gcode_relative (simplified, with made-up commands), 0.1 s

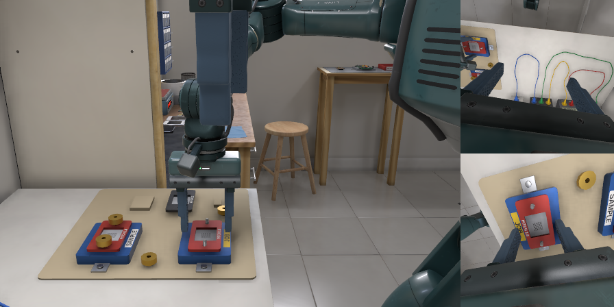R 423 -46 42, 0 1 -100, 99 14 0, 61. L 349 228 314, 0 0 -100, 0 100 0, 110. Base. Camera 302 564 376, 12 -94 -32, -99 -13 0

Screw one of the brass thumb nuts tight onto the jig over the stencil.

T1 G91 G1 X-1.1 Y-11.6 Z6.7 A0.0 B0.0 C6.9 S55.8
